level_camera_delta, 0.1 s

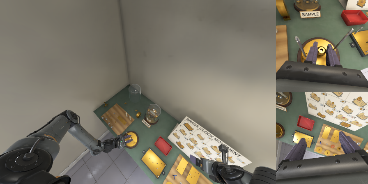R 342 619 -5, 6 97 25, 97 0 -22, 94. L -67 907 154, 75 57 34, 41 0 -91, 27. Base. Camera 966, 0 81 59, 100 0 0

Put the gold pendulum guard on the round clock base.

R500500500 L500507500500500500473
